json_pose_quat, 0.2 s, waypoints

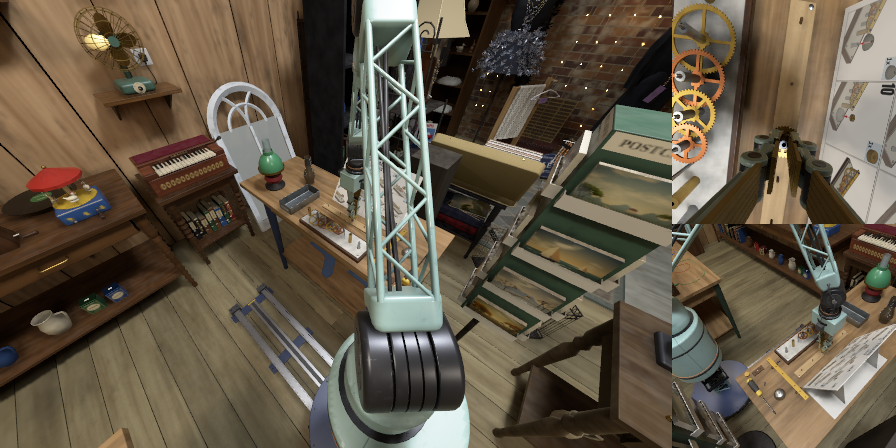R 534 -530 855, 0 0 -100, 0 -100 0, 11. Base. Camera 35 149 1598, 48 -53 -70, -74 -67 0
{"arm": {"position": [0.534, -0.530, 0.855], "rotation": [0.000, 1.000, -0.001, -0.001], "gripper": 0.011}, "base": [0.000, 0.000, 0.000]}

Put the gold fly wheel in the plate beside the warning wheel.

{"arm": {"position": [0.534, -0.530, 0.882], "rotation": [0.000, 1.000, 0.000, 0.000], "gripper": 0.000}}
